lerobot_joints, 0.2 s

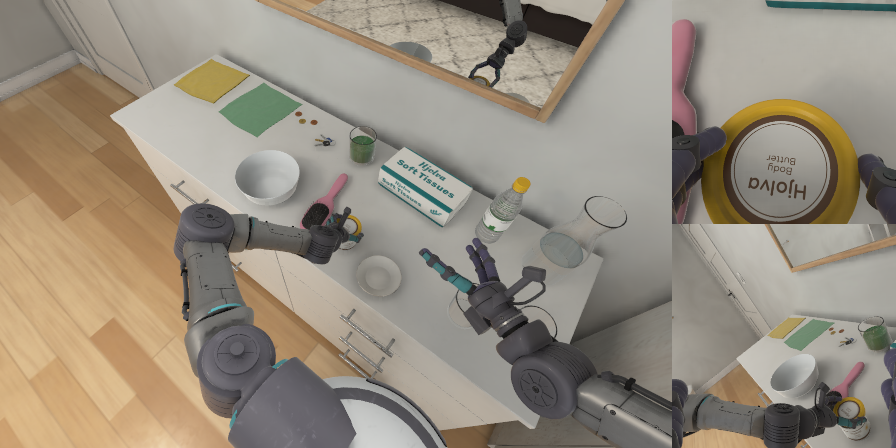R joints 146 29 50 135 -28 33 93, 297 55 388, 45 89 -7, 79 -43 -43, 83, tips 0 -50 96, 8 49 97, -8 49 97. L joints 72 68 74 107 13 46 -9, 408 300 74, 75 13 -65, 4 -99 -15, 62, tips 0 38 96, 8 -31 97, -8 -40 96. Torso joints 357. Camera 35 44 782, 43 34 -84, 62 -78 0
{"right_j1.pos": 145.6, "right_j2.pos": 28.5, "right_j3.pos": 49.9, "right_j4.pos": 134.7, "right_j5.pos": -27.7, "right_j6.pos": 32.6, "right_j7.pos": 92.9, "right_grip.pos": 100, "right_thumb_x.pos": 0.0, "right_thumb_y.pos": -49.8, "right_thumb_z.pos": 96.1, "right_index_x.pos": 7.6, "right_index_y.pos": 49.0, "right_index_z.pos": 96.9, "right_middle_x.pos": -7.6, "right_middle_y.pos": 49.0, "right_middle_z.pos": 96.9, "left_j1.pos": 72.5, "left_j2.pos": 67.6, "left_j3.pos": 74.1, "left_j4.pos": 107.5, "left_j5.pos": 13.0, "left_j6.pos": 46.4, "left_j7.pos": -9.4, "left_grip.pos": 75, "left_thumb_x.pos": 0.0, "left_thumb_y.pos": 38.2, "left_thumb_z.pos": 95.5, "left_index_x.pos": 7.6, "left_index_y.pos": -30.8, "left_index_z.pos": 97.1, "left_middle_x.pos": -7.6, "left_middle_y.pos": -39.8, "left_middle_z.pos": 96.4, "t1.pos": 356.5}

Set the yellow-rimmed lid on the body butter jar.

{"right_j1.pos": 145.7, "right_j2.pos": 28.5, "right_j3.pos": 49.9, "right_j4.pos": 134.7, "right_j5.pos": -27.7, "right_j6.pos": 32.6, "right_j7.pos": 92.9, "right_grip.pos": 100, "right_thumb_x.pos": 0.0, "right_thumb_y.pos": -49.8, "right_thumb_z.pos": 96.1, "right_index_x.pos": 7.6, "right_index_y.pos": 49.0, "right_index_z.pos": 96.9, "right_middle_x.pos": -7.6, "right_middle_y.pos": 49.0, "right_middle_z.pos": 96.9, "left_j1.pos": 68.8, "left_j2.pos": 67.0, "left_j3.pos": 76.4, "left_j4.pos": 106.9, "left_j5.pos": 10.7, "left_j6.pos": 47.5, "left_j7.pos": -9.2, "left_grip.pos": 58, "left_thumb_x.pos": 0.0, "left_thumb_y.pos": 31.7, "left_thumb_z.pos": 96.6, "left_index_x.pos": 7.6, "left_index_y.pos": -30.3, "left_index_z.pos": 97.1, "left_middle_x.pos": -7.6, "left_middle_y.pos": -28.8, "left_middle_z.pos": 97.4, "t1.pos": 356.5}
